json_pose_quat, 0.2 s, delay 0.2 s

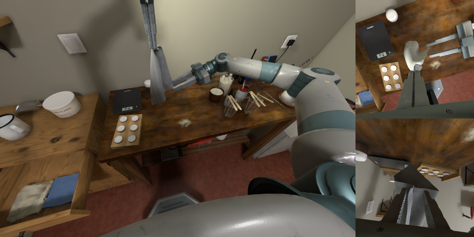R 637 -134 310, -1 94 -35, -100 -1 0, 39. L 619 -54 515, 0 1 -100, -17 -98 -1, 1. Base. Head -14 50. Camera 131 -21 675, 61 -16 -77, -25 -97 0
{"right": {"position": [0.637, -0.134, 0.310], "rotation": [0.401, -0.583, 0.578, 0.407], "gripper": 0.039}, "left": {"position": [0.619, -0.054, 0.515], "rotation": [0.004, -0.996, 0.087, 0.001], "gripper": 0.001}, "base": [0.000, 0.000, 0.000], "head": [-0.251, 0.878]}

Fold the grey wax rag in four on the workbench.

{"right": {"position": [0.638, -0.114, 0.303], "rotation": [0.402, -0.583, 0.578, 0.405]}, "left": {"gripper": 0.000}, "head": [-0.251, 0.877]}
